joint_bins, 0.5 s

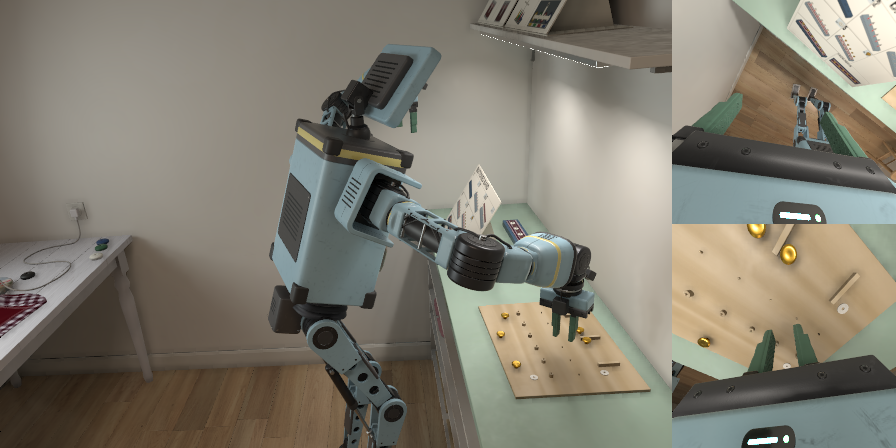R joints 78 84 -76 102 -97 74 -10, 391 -511 877, 0 0 -100, 48 -88 0, 27. L joints 148 62 -92 107 118 -115 51, 380 338 1248, 0 0 -100, 0 -100 0, 110. Torso joints 462. Base. Camera -411 -1423 1670, 25 89 -37, 95 -30 -10

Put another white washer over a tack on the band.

128 122 132 96 135 129 89 62 128 128 128 128 128 128 128 255 128 128 128 128
